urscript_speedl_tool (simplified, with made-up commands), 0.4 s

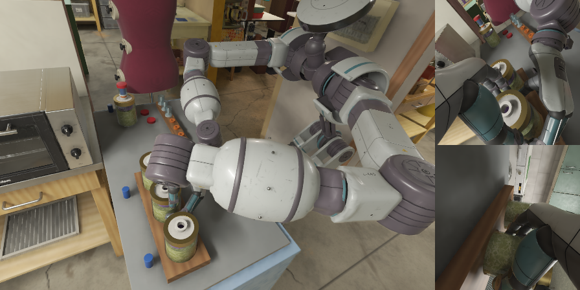R -84 596 413, -78 48 -40, 45 0 -89, 79, tips 21 8 153, 33 108 154, 9 107 155. L -88 525 412, 0 100 0, 48 0 -87, 78, tips 23 -8 154, 34 -106 155, 9 -107 154. Camera 673, 7 64 76, 99 -11 0

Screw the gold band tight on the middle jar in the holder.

right: speedl(in_tool([0.000, 0.000, 0.000, 0.00, 0.00, 0.00]), a=5)
right: rq_move(118)
right: set_thumb([0.000, 0.000, 0.000])
right: set_index([0.000, 0.000, 0.000])
right: set_middle([0.000, 0.000, 0.000])
left: speedl(in_tool([-0.001, 0.001, 0.000, 0.01, 0.00, -0.08]), a=5)
left: rq_move(86)
left: set_thumb([-0.001, 0.088, 0.010])
left: set_index([0.004, -0.046, 0.003])
left: set_middle([0.002, -0.045, 0.008])
